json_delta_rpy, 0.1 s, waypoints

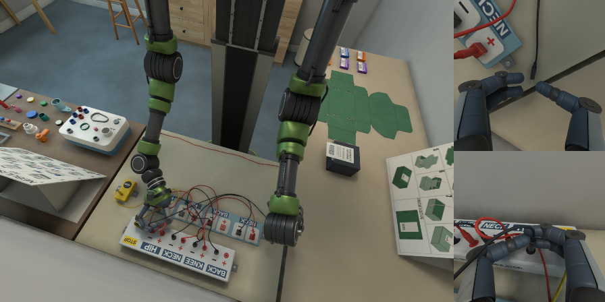R 597 -112 71, 95 15 -27, 17 -98 4, 0, tips 0 -6 125, 12 1 128, -12 13 130. L 460 302 44, 1 0 -100, -78 62 0, 17, tips 0 18 129, 12 -16 131, -12 -16 131. Base. Camera 664 124 810, -52 -10 -85, -28 96 6

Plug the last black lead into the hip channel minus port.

{"right": {"position": {"x": -3.3, "y": -1.3, "z": 1.0}, "rotation": {"roll": 0.4, "pitch": 0.0, "yaw": -0.4}, "grip": 0.06, "thumb": {"thumb_x": 0.0, "thumb_y": -11.0, "thumb_z": 4.0}, "index": {"index_x": 0.0, "index_y": 15.0, "index_z": 3.0}, "middle": {"middle_x": 0.0, "middle_y": 3.0, "middle_z": 1.0}}, "left": {"position": {"x": -0.7, "y": -0.9, "z": 0.3}, "rotation": {"roll": 0.2, "pitch": -0.2, "yaw": -0.1}, "grip": 0.14, "thumb": {"thumb_x": 0.0, "thumb_y": 0.7, "thumb_z": 0.4}, "index": {"index_x": 0.0, "index_y": -0.7, "index_z": 0.3}, "middle": {"middle_x": 0.0, "middle_y": -0.7, "middle_z": 0.3}}, "base": {"forward": -0.3, "left": 0.1, "turn_left": 0.0}}
